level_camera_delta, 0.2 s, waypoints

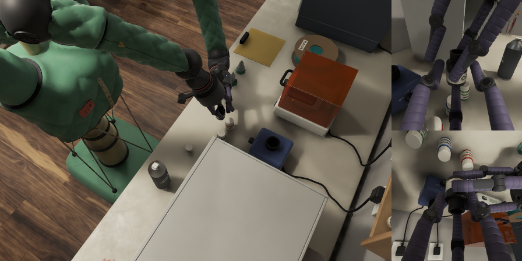R 50 787 497, 41 91 0, -45 20 87, 35. L 39 809 505, -1 0 -100, -87 -50 1, 43. Camera 1715, -4 88 48, 100 5 0

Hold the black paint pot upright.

R500500500500500500496 L500498487500500500500
